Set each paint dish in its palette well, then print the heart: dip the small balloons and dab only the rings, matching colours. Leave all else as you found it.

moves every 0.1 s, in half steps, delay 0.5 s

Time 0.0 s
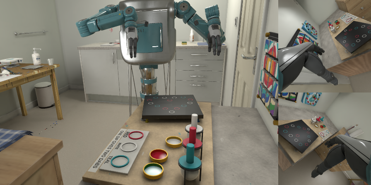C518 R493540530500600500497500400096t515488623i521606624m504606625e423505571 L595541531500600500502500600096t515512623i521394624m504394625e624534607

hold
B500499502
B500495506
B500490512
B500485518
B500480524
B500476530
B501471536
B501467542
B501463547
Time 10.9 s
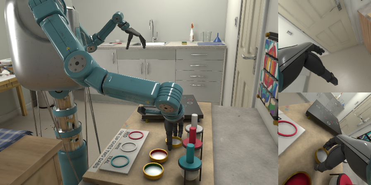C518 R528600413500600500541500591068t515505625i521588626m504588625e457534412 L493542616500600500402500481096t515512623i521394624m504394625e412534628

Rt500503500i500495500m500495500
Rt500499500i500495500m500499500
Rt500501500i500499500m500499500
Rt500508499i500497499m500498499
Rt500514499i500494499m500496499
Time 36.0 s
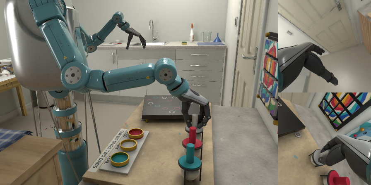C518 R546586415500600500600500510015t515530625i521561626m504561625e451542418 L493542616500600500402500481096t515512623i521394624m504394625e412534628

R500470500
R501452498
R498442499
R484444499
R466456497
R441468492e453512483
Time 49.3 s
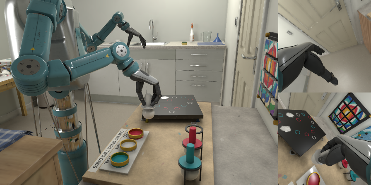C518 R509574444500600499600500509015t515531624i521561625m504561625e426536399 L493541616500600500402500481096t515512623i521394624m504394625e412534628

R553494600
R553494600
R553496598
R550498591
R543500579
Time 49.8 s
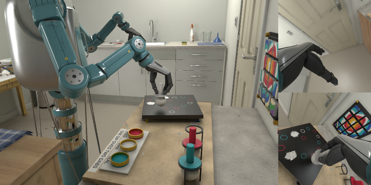C518 R523572470500600500600500509015t515531624i521561625m504561625e448546420 L493541616500600500402500481096t515512623i521394624m504394625e412534628

R532506557
R519512537
R509522516
R504528505
R500528500
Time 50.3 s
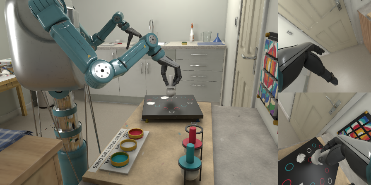C518 R537571496499600500600501510015t515531624i521561625m504561625e464545444 L493542616500600500402500481096t515512623i521394624m504394625e412534628

R500520500e499498490
R500510500
R499504497
R498492499
R501478496
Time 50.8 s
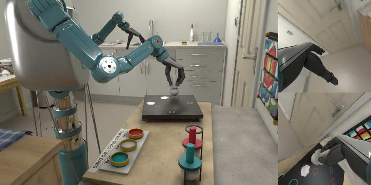C518 R542575505500600500600500510015t515531624i521561625m504561625e467544453 L493542616500600500402500481096t515512623i521394624m504394625e412534628

R511470488
R520476473
R537484452
R550490435
R554494430
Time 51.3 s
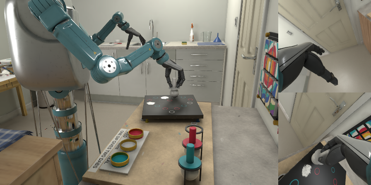C518 R542577505500600500600500510015t515531624i521561625m504561625e467543451 L493542616500600500402500481096t515512623i521394624m504394625e412534628

R549498434
R537504452
R523510469
R513520484
R504528493
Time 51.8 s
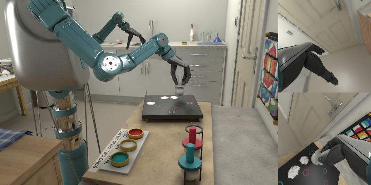C518 R549571496500600500600500510015t515531624i521561625m504561625e470540447 L493542616500600500402500481096t515512623i521394624m504394625e412534628

R500528500
R499522502
hold
hold
R498506499
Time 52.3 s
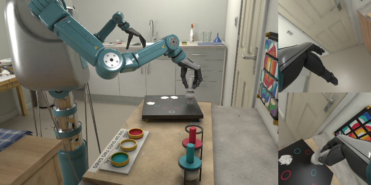C518 R557573484500600500600500510015t515531624i521561625m504561625e473537443 L493542616500600500402500481096t515512623i521394624m504394625e412534628

hold
hold
R498490499
R497476498
R491472489
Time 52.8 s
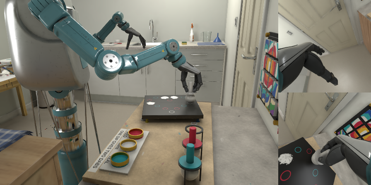C518 R558577485500600500600500510015t515531624i521561625m504561625e472538444 L493541616500600500402500481096t515512623i521394624m504394625e412534628

R478480476
R459488453
R444492436
R433496427e447512417
R431498423
R429500422
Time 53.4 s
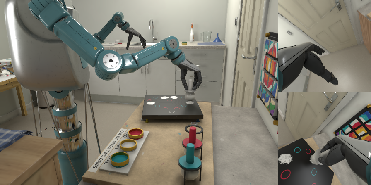C518 R557574484500600500600500510015t515531624i521561625m504561625e472538442 L493542616500600500402500481096t515512623i521394624m504394625e412534628

R429502422
R429502419
R429502419
R431502420
R429504422
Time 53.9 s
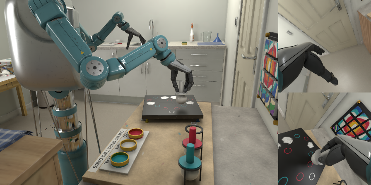C518 R542572468501600500600499510015t515531624i521561625m504561625e460541424 L493542616500600500402500481096t515512623i521394624m504394625e412534628

R429504422
R429504422
R429504422
R428506421
R429508419
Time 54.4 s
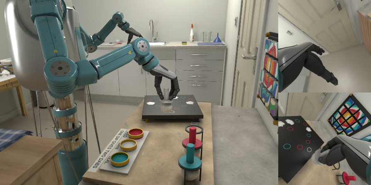C518 R524572447500600500600500510015t515531624i521561625m504561625e440536404 L493541616500600500402500481096t515512623i521394624m504394625e412534628

R431510420
R436510426
R444512436
R459518453
R472524470
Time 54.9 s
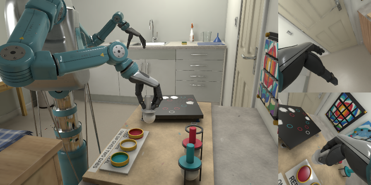C518 R505573426501600500600499510015t515531624i521561625m504561625e416524390 L493542616500600500402500481096t515512623i521394624m504394625e412534628

R487532487
R496538495
R500532500
R500522500
R500512500
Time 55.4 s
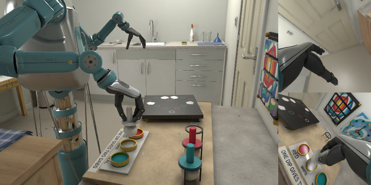C518 R490576409500600500600500510015t515531624i521561625m504561625e396518390 L493541616500600500402500481096t515512623i521394624m504394625e412534628

hold
hold
R500488500
R501474503
R510468514
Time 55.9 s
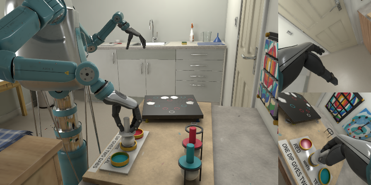C518 R488583407500600500600500510015t515531624i521561625m504561625e395519392 L493542616500600500402500481096t515512623i521394624m504394625e412534628

R521472526
R539478545
R554482563
R561484574
R565484579
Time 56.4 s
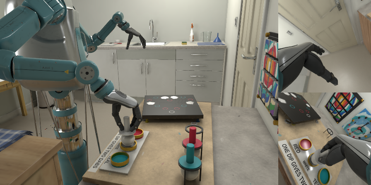C518 R488581407500600500600500510015t515531624i521561625m504561625e395519392 L493542616500600500402500481096t515512623i521394624m504394625e412534628

R567484580
R568486579
R567488580e592542539
R567488580e587548553
R567490583
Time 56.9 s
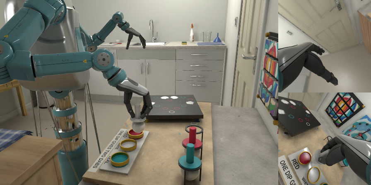C518 R499576420500600500600500509015t515531624i521561625m504561625e408523390 L493541616500600500402500481096t515512623i521394624m504394625e412534628

R568492581
R563492575
R553494564
R538502547
R524510528
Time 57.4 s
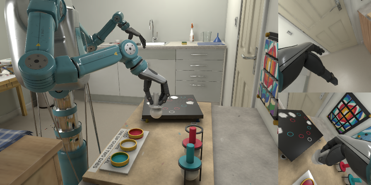C518 R516573441499600500600501509015t515531624i521561625m504561625e432532398 L493541616500600500402500481096t515512623i521394624m504394625e412534628

R513520513
R504528505
R499528502
R498522499
hold
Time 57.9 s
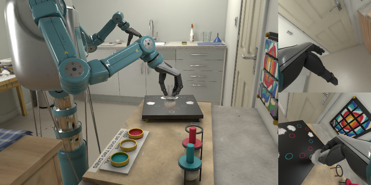C518 R531572459500600500600501509015t515531624i521561625m504561625e450540413 L493542616500600500402500481096t515512623i521394624m504394625e412534628

hold
hold
hold
hold
R498490499
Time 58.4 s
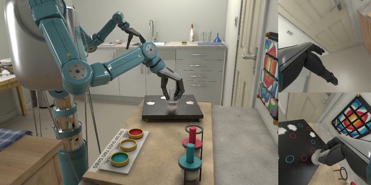C518 R533577460500600500600500510015t515531624i521560625m504561625e450542416 L493541616500600500402500481096t515512623i521394624m504394625e412534628

R499476497
R506468484
R509474468
R517482442
R523486422
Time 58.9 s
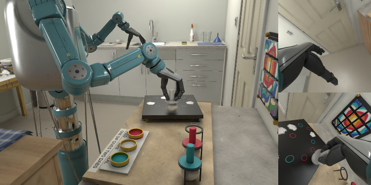C518 R533577460500600500600500510015t515531624i521561625m504561625e450542416 L493542616500600500402500481096t515512623i521394624m504394625e412534628

R526490407
R528492401
R529494399
R528496401
R526502410
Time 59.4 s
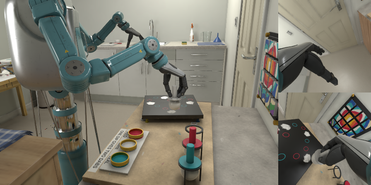C518 R535571452500600500600500510015t515531624i521561625m504561625e451538412 L493542616500600500402500481096t515512623i521394624m504394625e412534628

R523506422
R517516442
R511526462
R505542482
R501556496
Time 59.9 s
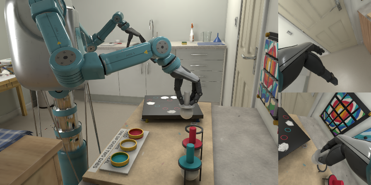C518 R542570426500600500600500510015t515531624i521561625m504561625e450530403 L493542616500600500402500481096t515512623i521394624m504394625e412534628

R500556500
R499546502
R500530500
R500518500
hold
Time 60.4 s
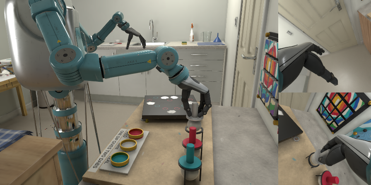C518 R546577415500600500600500510015t515531624i521561625m504561625e450529402 L493542616500600500402500481096t515512623i521394624m504394625e412534628

R500502500
hold
hold
R500498500t500501500
Rt499500500i500499500
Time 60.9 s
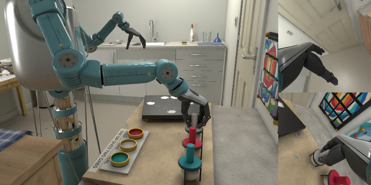C518 R546586415500600500600500510015t515531624i521561625m504561625e450532405 L493541616500600500402500481096t515512623i521394624m504394625e412534628

R500496500t500499500i500501500m500501500
R500496500t500498500i500502500m500502500
R500494500t500497500i500503500m500503500
Rt500497500i500504500m500504500
R500496500t500495500i500507500m500507500
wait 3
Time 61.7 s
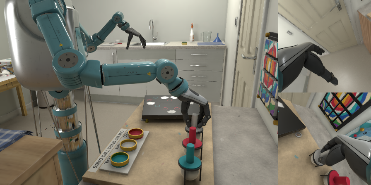C518 R546585415500600500600500510017t515529625i522561625m504562625e450532405 L493542616500600500402500481096t515512623i521394624m504394625e412534628

hold
R500486500
R500468500
R500446500
R498436499
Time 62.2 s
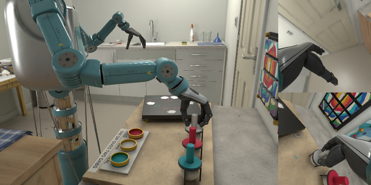C518 R546584415500600500600500510030t515524624i522569625m504570625e450532405 L493542616500600500402500481096t515512623i521394624m504394625e412534628

R496444485
R492464468
R484484444
R478498425
R478504421
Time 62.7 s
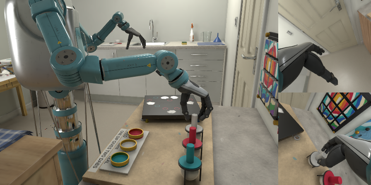C518 R546577415500600500600500510031t515524624i522569625m504570626e450530403 L493542616500600500402500481096t515512623i521394624m504394625e412534628

R480506425
R484508444
R488510463
R495506482
hold
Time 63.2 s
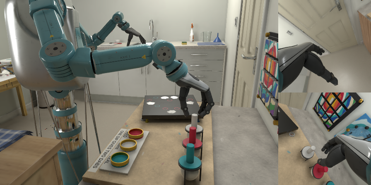C518 R542570402500600500600500510031t515524624i522569625m504570626e447524397 L493541616500600500402500481096t515512623i521394624m504394625e412534628

hold
hold
R502512501
R502524504
R502542504
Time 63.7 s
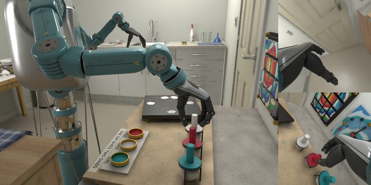C518 R539572392500600500600500510031t515524624i522569625m504570626e444521394 L493542616500600500402500481096t515512623i521394624m504394625e412534628

R502552501
R500550500
R500538500
R500524500
R500514500
hold
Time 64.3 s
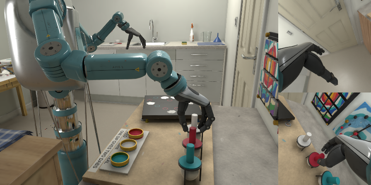C518 R539578392500600500600500510031t515524624i522569625m504570626e445523395 L493542616500600500402500481096t515512623i521394624m504394625e412534628

hold
R498500499
Rt500506500i500495500m500495500
hold
Rt500506500i500495500m500494500
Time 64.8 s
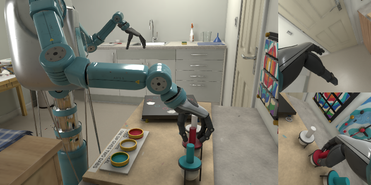C518 R539586392500600500600500510031t515524624i522569625m504570626e446527398 L493541616500600500402500481096t515512623i521394624m504394625e412534628

Rt500505500i500495500m500494500
Rt500504500i500495500m500494500
Rt500505500i500495500m500494500
Rt500502499i499499499m500499499
Rm500500499
hold
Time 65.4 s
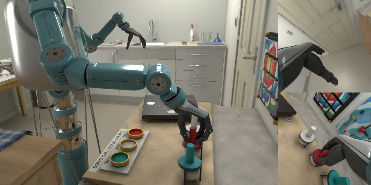C518 R539586392500600500600500510020t515529625i522564625m504565626e445527398 L493542616500600500402500481096t515512623i521394624m504394625e412534628

Ri500499500
hold
hold
R502486501
R503472499
